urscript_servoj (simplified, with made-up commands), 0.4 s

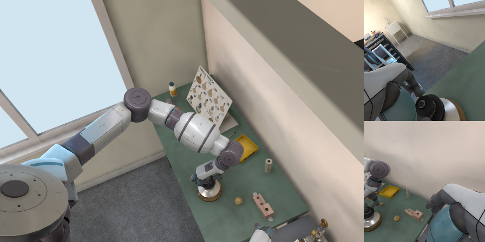R joints 48 57 -22 125 73 -70 40, 595 -194 316, -12 45 -88, 97 26 0, 119, tips 21 -14 152, 30 130 154, 6 130 155. L joints 101 33 -105 86 108 -99 -141, 622 179 107, 0 1 -100, 97 -24 0, 29, tips 24 -24 133, 24 -92 135, 9 -55 93. Torso joints 514. Camera 399 -511 1438, 15 62 -77, 90 -40 -15
right: servoj([0.8343, 0.9993, -0.3761, 2.1816, 1.2803, -1.2238, 0.7023])
right: rq_move(0)
right: set_thumb([0.021, -0.014, 0.152])
right: set_index([0.030, 0.130, 0.154])
right: set_middle([0.006, 0.130, 0.155])
left: servoj([1.7622, 0.5834, -1.8398, 1.5039, 1.8861, -1.7360, -2.4683])
left: rq_move(192)
left: set_thumb([0.024, -0.024, 0.133])
left: set_index([0.024, -0.092, 0.135])
left: set_middle([0.009, -0.055, 0.093])
set_torso([0.514])

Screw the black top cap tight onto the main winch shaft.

right: servoj([0.8320, 0.9988, -0.3776, 2.1803, 1.2796, -1.2228, 0.7013])
left: servoj([1.7168, 0.6830, -1.7691, 1.4791, 2.0593, -1.5236, -2.0328])
left: rq_move(193)
left: set_thumb([0.024, -0.023, 0.133])
left: set_index([0.025, -0.093, 0.135])
